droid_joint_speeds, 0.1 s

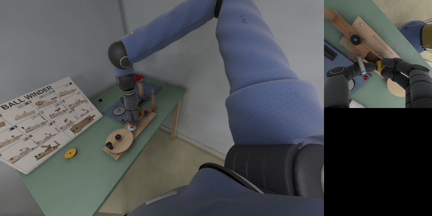R joints 119 30 -115 129 -67 13 24, 575 -90 82, -1 1 -100, -95 31 1, 13, tips 0 -18 157, 15 17 159, -15 18 160. Torso joints 588. Base. Camera 129 -42 577, 63 -32 -70, -45 -89 0

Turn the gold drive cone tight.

[0.00, 0.01, 0.00, 0.00, 0.00, 0.00, -0.16, 0.91, 0.000, -0.026, 0.005, 0.000, 0.025, 0.005, 0.000, 0.025, 0.005, -0.001, 0.000, 0.000, 0.00]
